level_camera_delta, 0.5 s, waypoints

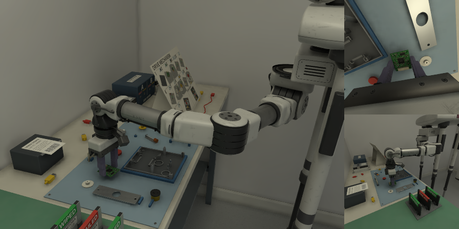R -188 552 784, -1 100 0, -49 0 -87, 45. Base. Camera 584, 1 42 91, 100 -3 0

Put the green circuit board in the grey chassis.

R586485566500481500496
